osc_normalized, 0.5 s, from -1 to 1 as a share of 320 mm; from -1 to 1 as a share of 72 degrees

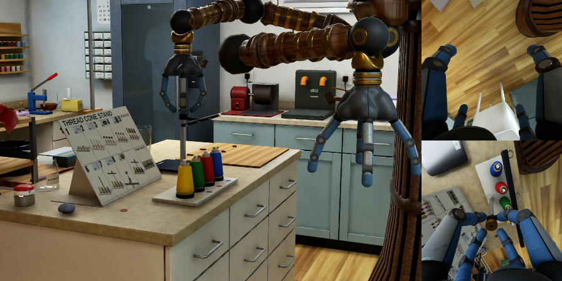R 699 127 1146, 0 0 -100, -23 97 0, 41, tips 0 -30 179, 30 0 179, 0 30 179, -30 0 179. L 150 747 1098, 0 0 -100, 0 -100 0, 195, tips 0 110 179, 110 0 179, 0 -110 179, -110 0 179. Base. Camera 249 2052 1376, 18 -97 -17, -98 -18 0

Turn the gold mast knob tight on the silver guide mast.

[-0.001, -0.001, 0.002, 0.003, -0.001, 0.733, 0.58, 0.000, 0.000, 0.000, 0.000, 0.000, 0.000, 0.000, 0.000, 0.000, 0.000, 0.000, 0.000, 0.001, -0.001, 0.000, 0.000, 0.000, 0.000, -1.00, 0.000, 0.000, 0.000, 0.000, 0.000, 0.000, 0.000, 0.000, 0.000, 0.000, 0.000, 0.000, 0.000, 0.000, 0.000]
